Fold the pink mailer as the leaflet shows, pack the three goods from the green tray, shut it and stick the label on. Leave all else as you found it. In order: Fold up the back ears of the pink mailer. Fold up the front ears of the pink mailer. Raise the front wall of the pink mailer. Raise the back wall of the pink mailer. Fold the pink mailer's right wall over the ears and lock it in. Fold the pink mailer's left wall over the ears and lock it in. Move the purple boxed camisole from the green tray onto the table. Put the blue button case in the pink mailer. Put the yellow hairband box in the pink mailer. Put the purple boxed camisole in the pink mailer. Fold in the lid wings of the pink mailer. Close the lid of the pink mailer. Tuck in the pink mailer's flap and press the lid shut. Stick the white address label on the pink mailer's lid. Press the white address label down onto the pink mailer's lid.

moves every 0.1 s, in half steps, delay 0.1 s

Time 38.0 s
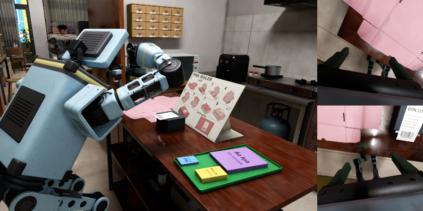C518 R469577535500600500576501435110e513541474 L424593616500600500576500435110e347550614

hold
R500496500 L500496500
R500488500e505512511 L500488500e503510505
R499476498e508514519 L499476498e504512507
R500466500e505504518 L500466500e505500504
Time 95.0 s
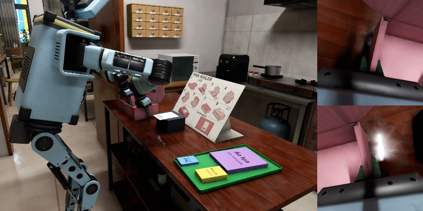C518 R486621556532592521554500416009e501542481 L453621605526595517554500416009e382560648

L499526498508500487506
L499526498506500487500
hold
hold
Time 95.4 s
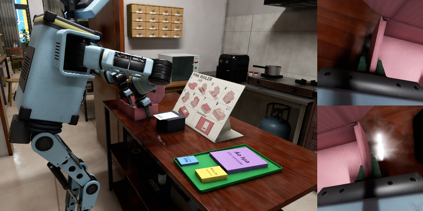C518 R486621556532593520554500416009e501542481 L454622605531593518554498416015e381561649

hold
L493522500
L493514500
L496506500
L498496501
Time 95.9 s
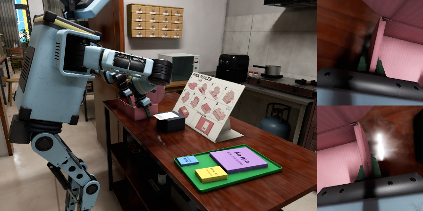C518 R486621556532593521554500416009e501542481 L453621605530593518555499416015e381561649

L498490501
L501490502
hold
hold
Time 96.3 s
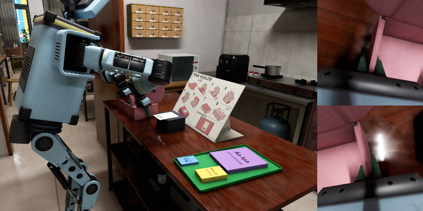C518 R486621556532592522554501416009e501542480 L453620605533592520554499416015e380561649

hold
R500502500500500500517 L499502498502500499511
hold
L500500500
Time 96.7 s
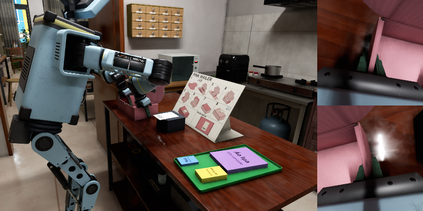C518 R486621556532592522554501416026e501542480 L453620605533592521554499416026e381561649

hold
R500494500498500501500 L500494500498500501500
R502458499494500506500 L500460500494500506500e508472509
R502420499492500513500 L501420502492500513500
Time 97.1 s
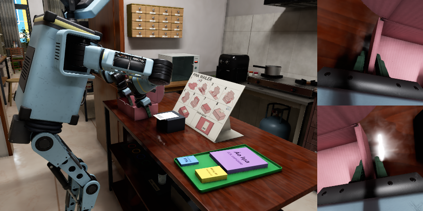C518 R486617556531593520554500416026e502540480 L453616605531593519554499416026e381559650

R499408498491498515500 L498408501491500515500
R497420495489492512504 L494418499491500515503
R496442493485470503500e502456503 L492432503492500510500
R495462489478446492504e503458508 L491448504496500505503
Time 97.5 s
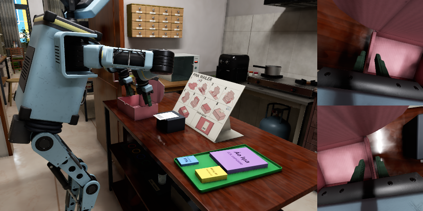C518 R486600555522596514562498421030e503529478 L452598606523597513554499416029e384550652

R494480487476434489500e501466509 L487462506
R493488485478434488504e500474507 L487466506
R492490484477434491500e500476507 L486468504498498501500
R491492482476432492504e500478507 L484470505499498503504
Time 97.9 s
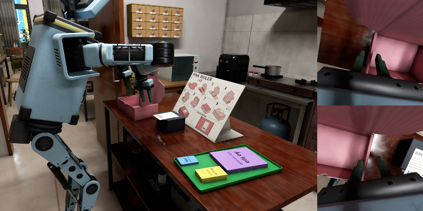C518 R484597552524597509590481462038e503522480 L449590607521597513555499416030e382546654

R493490485477432494500e499476506 L485468507
R493492485477432494504e497476507 L485468507
R490492485475434495500 L484468505498498501500
R492492484476432496504 L486468504498498501504
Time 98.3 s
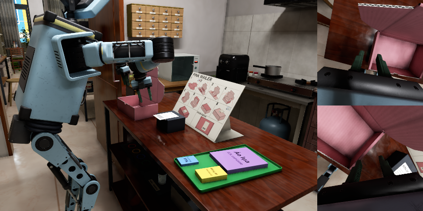C518 R482594549525597504596475514046e502517481 L446583608521597513555499417034e381542656

R492492484476432499500 L484470505
R492490484476432499505 L486470504499500503500
R490490485476432499500e499476506 L486468504
R492492484477432501504e496476505 L484468505498500501504e494478506
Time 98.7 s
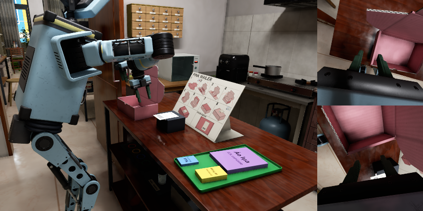C518 R480593545525597498576482563055e502513482 L443576609519597512556499417038e379539657

R492492484476434504500 L484468505498498501500e491474508
R490490485476434504504 L487466506e491466508
R489492483477432505500 L484470505e490470507
R490490485478432507504 L484470505499500503504e488466508
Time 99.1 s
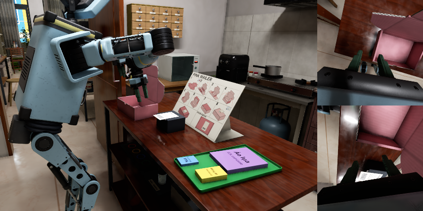C518 R478591542524597493536498593063e501509483 L440570610519598512556499417042e377533659

R492490484478432510500 L486468504e490468507
R492492484478432510504 L487470506498498501500e489476505
R492492484479432509500 L487468506e487470506
R490492485480432510504 L484468505498498501504e484460505
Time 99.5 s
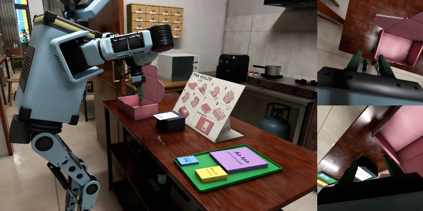C518 R477589539521597489486514598071e501507482 L437563612518598511557499418046e374526660

R490490485480432513500 L484468505e486466504
R490488485480432513504 L484466505
R489492483481432515500 L484470505499500503500
R490490485484432515504 L484468505499500503504e487472501
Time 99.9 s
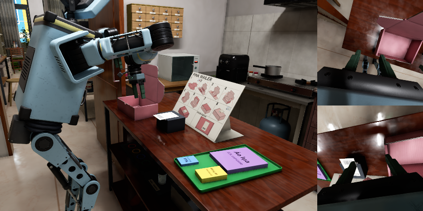C518 R474586535518597484439524576079e500505481 L433556613517598511557499418050e372520661

R490492485485432517500 L486468504e485470503
R490492485485432517504 L486468504e487474501
R490492485485434517500 L484470505498498501500e484474501
R491488487488432518504 L485468507498498501504e478464500
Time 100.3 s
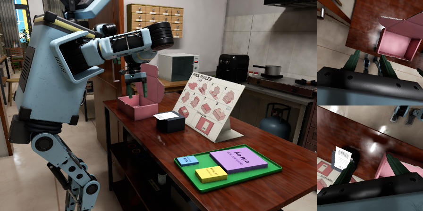C518 R472585532514597481408520534087e500505479 L430549614516598510558499418054e368514661

R490490485489432519500 L485468507e480466499
R490492485489432519504 L486468504e487478499
R490492485490432521500 L486470504499498503500
R491492487491436520500 L487470506
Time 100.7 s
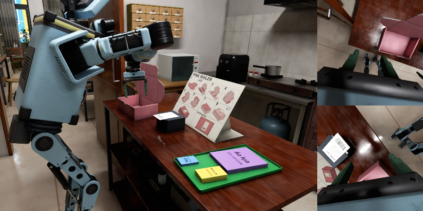C518 R470583529510597479402506483095e500505476 L427542615515598510558499419058e365509661

R495494492494460513500 L491480504
R498498497 L496494500500500500503
hold
hold
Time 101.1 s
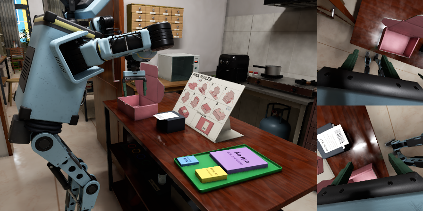C518 R469582528508597478406500466095e500506475 L426539615515598510559499419061e364508661

R500500500500500500500
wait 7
B500497498
B500494495
R502500499 B501490493
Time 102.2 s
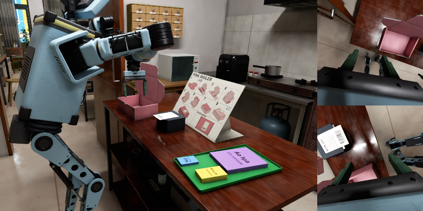C518 R470582526508597478406500467095e501505473 L427540614515598510558499419061e366508661

B501487491
B501484489
R500500500 B501482487
B501479485
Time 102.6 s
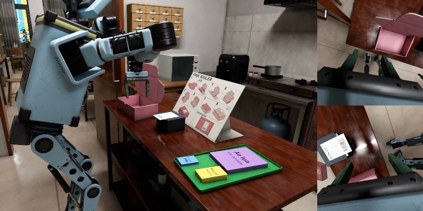C518 R474582518507597478405500470095e503505464 L434540607515598509556499417061e374508656

B501476483
L502500499 B501473481
B501471479
B501469477
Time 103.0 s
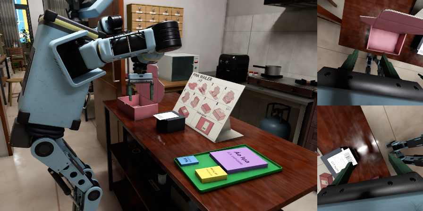C518 R481582504505597477403500475095e506505448 L445540595515598508551499414061e388508646

B502467476
B502465475
B501464474
B501462473
